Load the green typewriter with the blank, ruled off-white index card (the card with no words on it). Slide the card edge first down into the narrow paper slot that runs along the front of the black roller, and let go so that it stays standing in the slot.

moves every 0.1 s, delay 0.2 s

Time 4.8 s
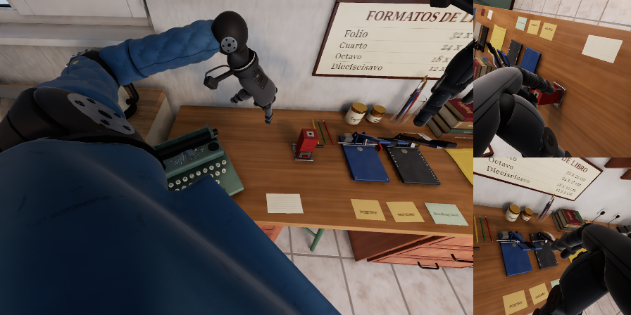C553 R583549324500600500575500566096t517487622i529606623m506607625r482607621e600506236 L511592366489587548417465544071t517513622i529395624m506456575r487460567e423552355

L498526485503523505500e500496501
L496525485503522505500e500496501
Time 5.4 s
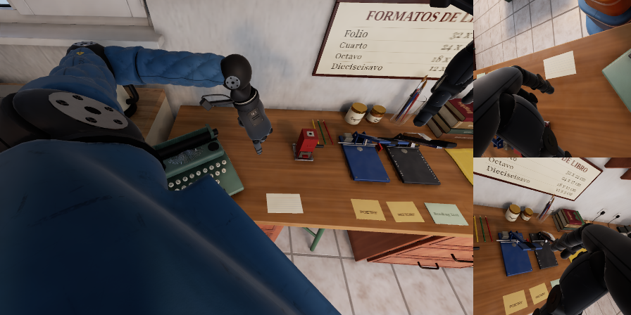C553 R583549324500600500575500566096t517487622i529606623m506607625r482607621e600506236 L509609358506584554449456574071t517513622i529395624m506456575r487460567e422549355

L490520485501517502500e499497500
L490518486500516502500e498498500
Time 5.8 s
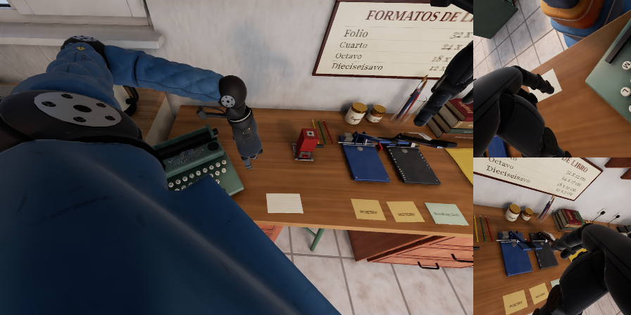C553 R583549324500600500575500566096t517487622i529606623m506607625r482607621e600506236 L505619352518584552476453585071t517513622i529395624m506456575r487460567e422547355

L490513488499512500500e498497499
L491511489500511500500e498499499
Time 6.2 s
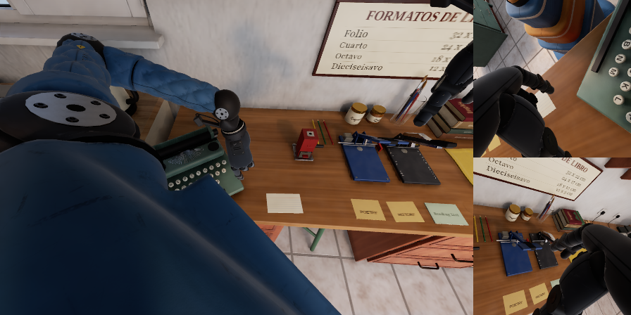C553 R583549324500600500575500566096t517487622i529606623m506607625r482607621e600506236 L502625348526584548490453588071t517513622i529395624m506456575r487460567e420546355

L494506493500506500500e500499500
L495504494500505500500e500499500
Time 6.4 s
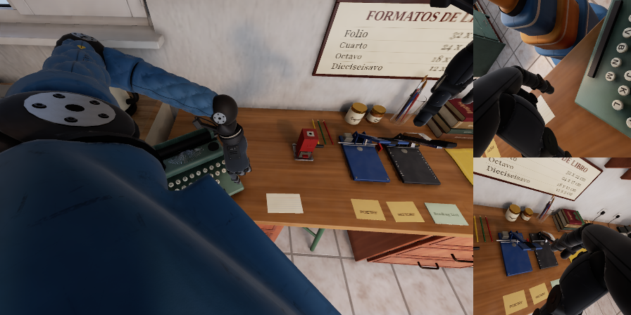C553 R583549324500600500575500566096t517487622i529606623m506607625r482607621e600506236 L500627346529585545496454589071t517513622i529395624m506456575r487460567e420545355

L496502495499504500500
L498501496
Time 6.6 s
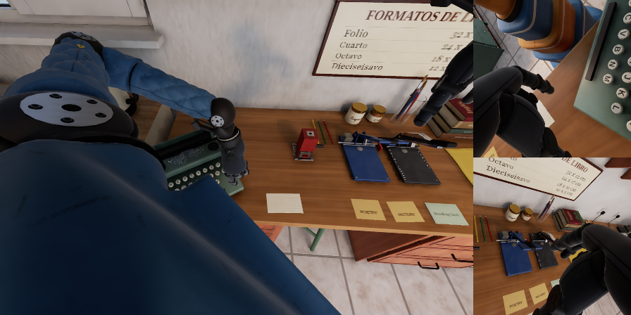C553 R583549324500600500575500566096t517487622i529606623m506607625r482607621e600506236 L499629345531585544499454589071t517513622i529395624m506456575r487460567e420545355

hold
hold
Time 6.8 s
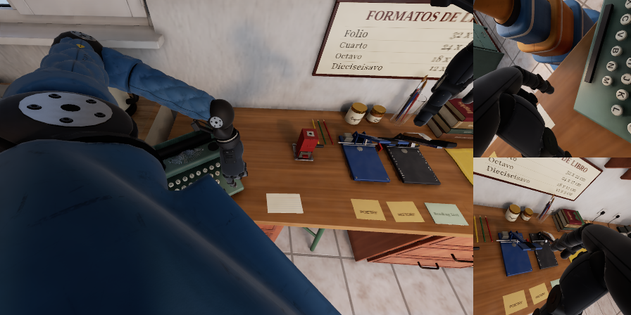C553 R583549324500600500575500566096t517487622i529606623m506607625r482607621e600506236 L499629344531585543500455589071t517513622i529395624m506456575r487460567e420545354

hold
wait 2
L499497498
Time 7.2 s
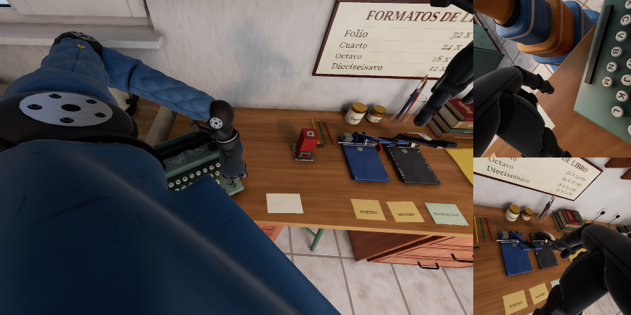C553 R583549324500600500575500566096t517487622i529606623m506607625r482607621e600506236 L499629344531585543500455589071t517513622i529395624m506456575r487460567e420545355

hold
L500498498
hold
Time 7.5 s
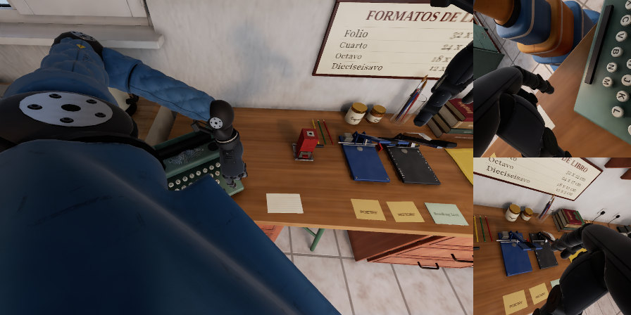C553 R583549324500600500575500566096t517487622i529606623m506607625r482607621e600506236 L499629344531585543500455589071t517513622i529395624m506456575r487460567e419545354

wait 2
Rt509505502i500504498m500501500
Rt540529501i502515493m500511498r500505499
Rt559560486i503524486m500523494r499515494
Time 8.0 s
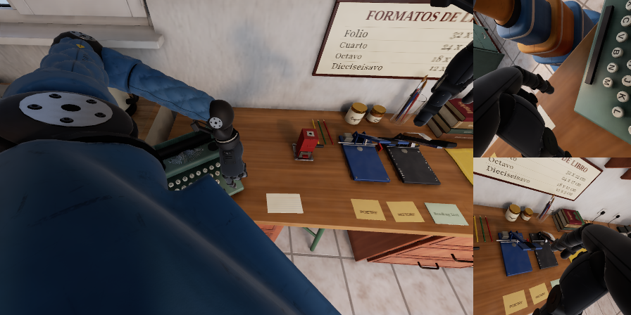C553 R583549324500600500575500566096t518488622i529606623m506607625r482607621e600506236 L499629344531585543500455589071t517513622i529395624m506456575r487460567e420545354

Rt550584466i503530479m500537483r498523488
Rt508589453i503526477m500533480r497526483
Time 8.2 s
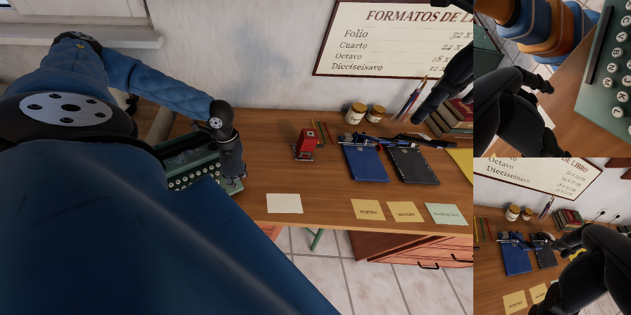C553 R583549324500600500575500566095t541501624i530613621m506613624r482610621e600506236 L499629344531585543500455589071t517513622i529395624m506456575r487460567e420545354

Rt485562464i502515485m500518487r498518487
Rm500508493r499512490
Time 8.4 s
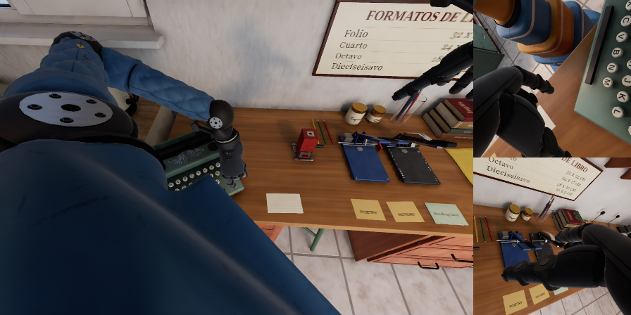C553 R583549324500600500575500566063t582555602i532631609m506637615r480625613e600506236 L499629344531585543500455589071t517513622i529395624m506456575r487460567e420545354

Rt487510495m500504497r499508492
Rt492505498i500504496m500503497 Lt500499500i500503501
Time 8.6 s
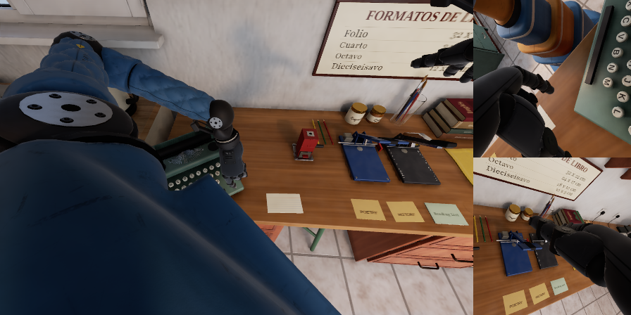C553 R583549324500600500575500566031t569596577i533639601m506648605r479637604e600506236 L499629344531585543500455589071t517513622i529395624m506456575r487460567e420545354

R497508497501497500500m500502498 Lt500494502i499512502
R493521496501494500500 Lt500488502i498516502
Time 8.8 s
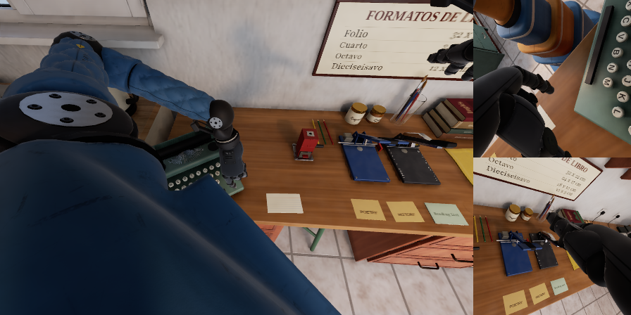C553 R583549324500600500575500566027t561601575i533639601m506652603r478642599e600506236 L499629344531585543500455589071t517513622i529395624m506456575r487460567e420545354

R489535496501491500500t500500499 Lt500486501i499513500
R487544495502488500500t501500500i500500499 Lt500489500i499510500
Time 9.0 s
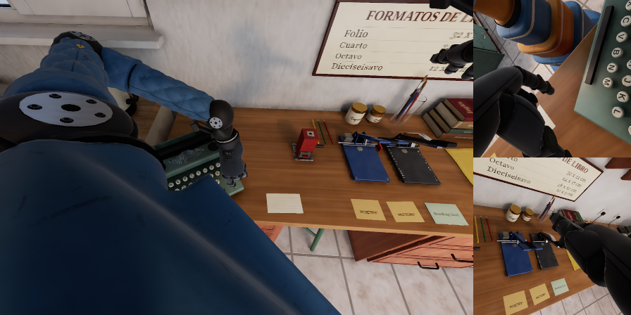C553 R583552324500600500573500568028t559603574i533642598m506652602r478644597e602508236 L499629344531585543500455589064t517510623i528402625m506456575r487460567e420545354

R485548495503487500500t499500500i500501499 Lt500491499i499510499
R484549495502486500500t499500500i500500499 Lt500489500i499512500
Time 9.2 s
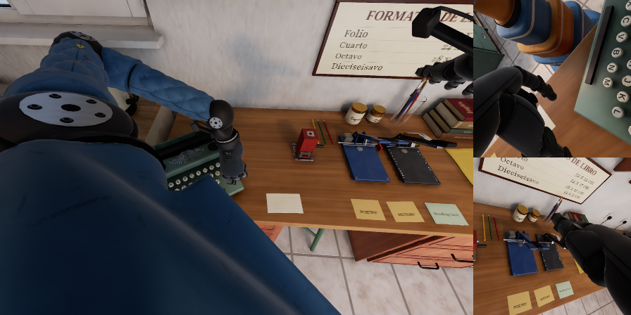C553 R580561323500600501568499574028t558603574i533643597m506653601r478644597e604513235 L499629344531585543500455589050t517500624i527411625m506456575r487460567e420545354

R484550494502486500500 Lt500487500i499511500
R485550494503486500500 Lt500488500i499512500
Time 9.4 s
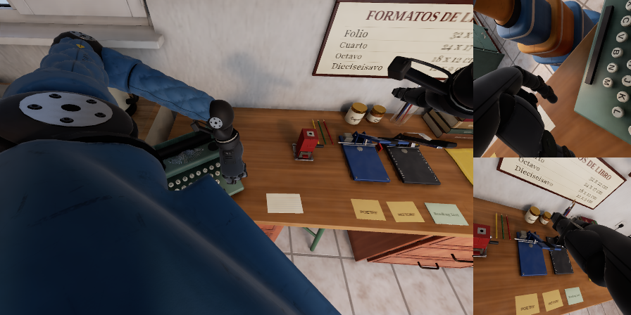C553 R576575322500600503557497582028t558603574i533643596m506653601r478644597e606519235 L499629344531585543500455589039t517493623i527420625m506456575r487460567e419545354

R485549495503486500500 Lt500490500i500505500
R485549495502485500500 Lt500492500i500505500
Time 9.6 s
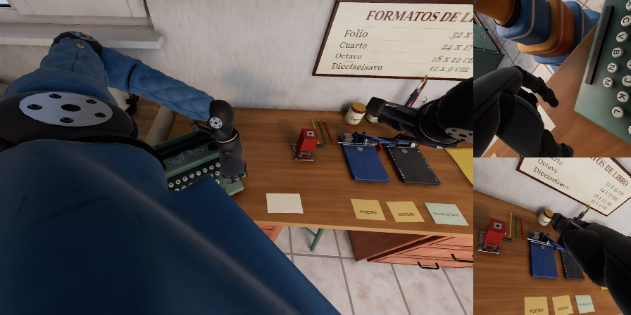C553 R573583322500600505550496586028t557603574i533642596m506653602r478644597e608526234 L499629344531585543500455589030t517487624i526425625m506456575r487460567e420545354

R485549495502485500500 Lt500496500i500501500
R485549494503485500500 Lt501492499i499514497m500500498r500500498
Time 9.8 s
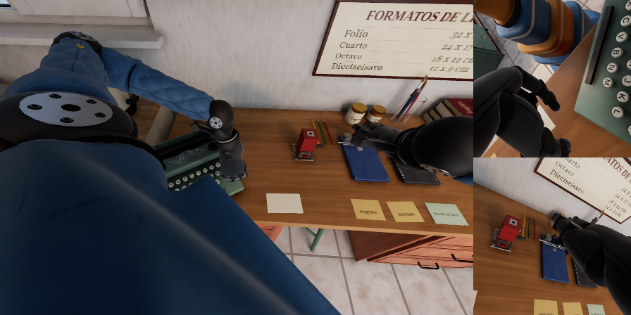C553 R570594321500600506540494591028t557603574i533642596m506653602r478644597e608532234 L499629344531585543500455589022t517481624i526429625m506456575r487460567e419545354

R485549494503484500500 Lt500499500i500502500m500501500r500499500
R485549495503484500500 Lt500494499i499506499m500501500r500500499
